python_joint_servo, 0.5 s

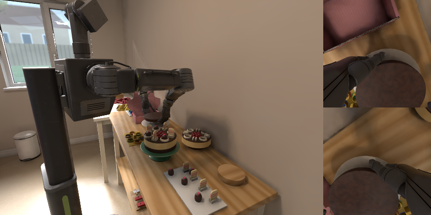R joints 89 17 -113 80 112 -43 142, 540 72 136, 1 91 -41, 0 -41 -91, 11, tips 58 74 73, 24 94 99, 5 101 106, -15 95 101, -36 81 87. L joints 83 51 -103 85 116 -57 111, 542 178 136, -1 -91 -41, -1 -41 91, 11, tips 58 -74 73, 24 -94 99, 5 -101 105, -16 -95 101, -35 -81 87. Torso joints 817. Base. Camera -142 -750 486, 62 74 -27, 77 -64 0
right.servo_j([1.551, 0.297, -1.964, 1.391, 1.955, -0.742, 2.471])
right.gripper.move(0.011)
right.move_thumb(0.058, 0.074, 0.073)
right.move_index(0.024, 0.094, 0.099)
right.move_middle(0.005, 0.101, 0.106)
right.move_ring(-0.015, 0.095, 0.101)
right.move_little(-0.036, 0.081, 0.087)
left.servo_j([1.452, 0.889, -1.803, 1.476, 2.020, -0.996, 1.936])
left.gripper.move(0.011)
left.move_thumb(0.058, -0.074, 0.073)
left.move_index(0.024, -0.094, 0.099)
left.move_middle(0.005, -0.101, 0.105)
left.move_ring(-0.016, -0.095, 0.101)
left.move_little(-0.035, -0.081, 0.087)
torso.move(0.817)
base.move(0.000, 0.000, 0.000)

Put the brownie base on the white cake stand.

right.servo_j([1.587, 0.240, -2.016, 1.363, 1.924, -0.800, 2.537])
right.move_thumb(0.057, 0.073, 0.073)
right.move_index(0.025, 0.094, 0.100)
right.move_ring(-0.015, 0.093, 0.102)
left.servo_j([1.512, 0.833, -1.878, 1.511, 1.878, -1.006, 2.101])
left.gripper.move(0.010)
left.move_index(0.024, -0.093, 0.100)
left.move_ring(-0.015, -0.093, 0.101)
